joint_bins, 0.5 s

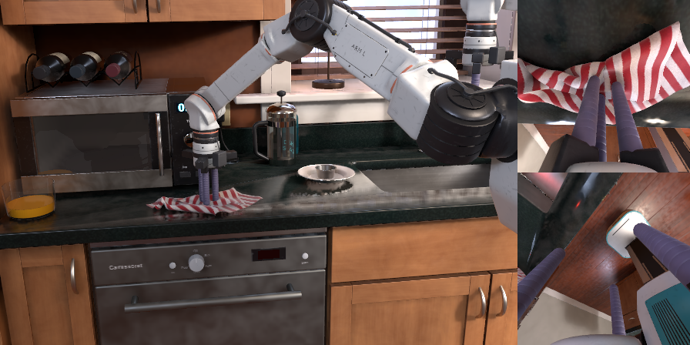R joints 132 24 78 111 96 101 -131, 434 15 1181, 0 0 -100, 0 -100 0, 116. L joints 122 21 -33 69 38 -63 -15, 612 631 930, 0 1 -100, 26 -97 -1, 24. Torso joints 763. Camera -760 669 1401, 95 -12 -28, -13 -99 -2

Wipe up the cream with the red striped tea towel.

128 129 128 129 128 128 128 255 140 124 125 152 123 143 118 53 128
